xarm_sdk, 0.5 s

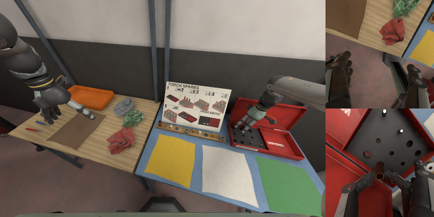R 572 -558 85, 0 1 -100, -52 86 1, 14, tips 0 -17 144, 23 83 143, 0 15 146, -23 83 143. L 421 363 335, 0 1 -100, 1 -100 -1, 126, tips 0 76 145, 23 -74 147, 0 -74 147, -23 -74 147. Base. Head 0 45. Camera 136 -1 668, 70 0 -71, 0 -100 0
right.set_servo_cartesian([571.6, -557.9, 84.9, 179.3, 0.1, -149.0])
right.set_gripper_position(96)
right.move_thumb(0.0, -16.8, 144.2)
right.move_index(23.0, 83.5, 143.0)
right.move_middle(0.0, 15.1, 146.1)
right.move_ring(-23.0, 83.5, 143.0)
left.set_servo_cartesian([420.9, 363.1, 334.5, -179.6, -0.1, 0.4])
left.set_gripper_position(850)
left.move_thumb(0.0, 75.7, 144.9)
left.move_index(23.0, -74.1, 146.5)
left.move_middle(0.0, -74.1, 146.5)
left.move_ring(-23.0, -74.1, 146.5)
base.move(0.0, 0.0, 0.0)
head.move(0.0, 45.0)

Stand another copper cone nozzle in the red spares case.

right.set_servo_cartesian([572.2, -555.8, 85.6, 179.3, 0.1, -149.0])
right.set_gripper_position(3)
right.move_thumb(0.0, -7.8, 141.4)
right.move_index(23.0, 83.1, 143.2)
right.move_middle(0.0, 0.1, 140.1)
right.move_ring(-23.0, 83.1, 143.2)
base.move(0.1, 0.1, 0.0)
